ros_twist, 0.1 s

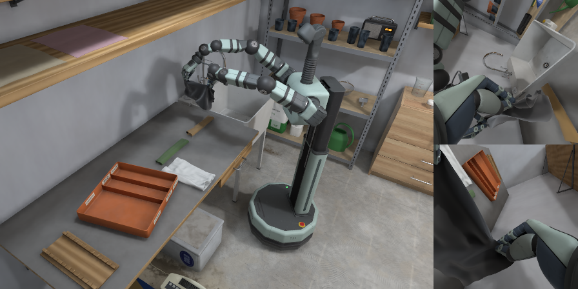R 706 -244 1202, 27 -18 -95, 74 67 8, 0, tips 14 33 104, 18 43 106, 4 41 105, -11 38 103. L 566 -146 1196, 25 -19 -95, 30 95 -12, 0, tips 8 -36 104, 18 -38 104, 1 -44 106, -10 -38 101. Base. Camera 740 1450 2039, -11 -78 -62, -99 11 3

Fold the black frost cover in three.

right_twist: {linear: {x: 0.004, y: 0.004, z: -0.006}, angular: {x: 0.00, y: 0.00, z: 0.00}}
right_gripper: {position: 0.000}
right_thumb: {thumb_x: 0.000, thumb_y: 0.000, thumb_z: 0.000}
right_index: {index_x: 0.000, index_y: 0.000, index_z: 0.000}
right_middle: {middle_x: 0.000, middle_y: 0.000, middle_z: 0.000}
right_ring: {ring_x: 0.000, ring_y: 0.000, ring_z: 0.000}
left_twist: {linear: {x: 0.005, y: 0.001, z: -0.006}, angular: {x: 0.00, y: 0.00, z: 0.00}}
left_gripper: {position: 0.000}
left_thumb: {thumb_x: 0.000, thumb_y: 0.000, thumb_z: 0.000}
left_index: {index_x: 0.000, index_y: 0.000, index_z: 0.000}
left_middle: {middle_x: 0.000, middle_y: 0.000, middle_z: 0.000}
left_ring: {ring_x: 0.000, ring_y: 0.000, ring_z: 0.000}
cmd_vel: {linear: {x: 0.000, y: 0.000}, angular: {z: 0.00}}
